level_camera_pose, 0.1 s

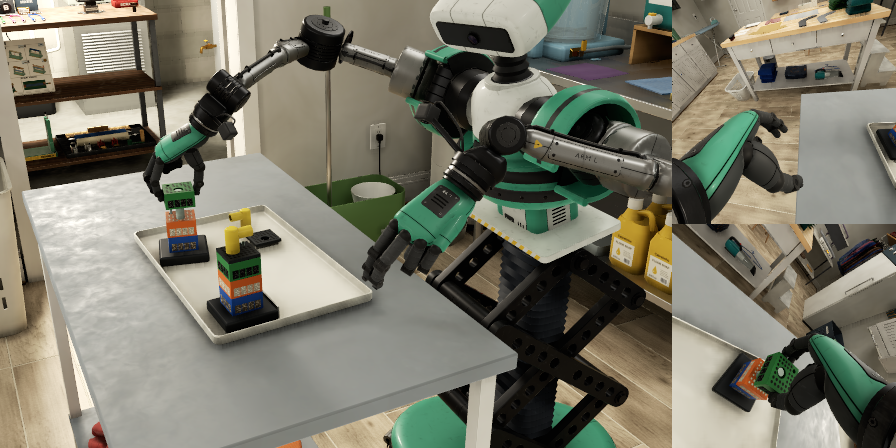R -307 544 1380, -7 98 20, -96 -1 -28, 50, tips 15 14 124, 24 79 125, 7 79 125, -10 43 56, -22 42 51. L 73 476 929, -32 91 25, 62 1 78, 71, tips 15 -3 124, 24 -90 125, 6 -90 125, -10 -41 66, -21 -39 60. Base. Camera 685, 0 41 91, 100 1 0
R423636595493598520404499472050t500500500i500500500m500500500r500500500l500500500 L518619482468591525562501578071t500500500i500500500m500500500r500500500l500500500 B500500500

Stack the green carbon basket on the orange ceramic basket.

R423640595493598520404499472035t502529494i499485498m500486497r500499501 L518619482468591525562501578072i500499500r500500499
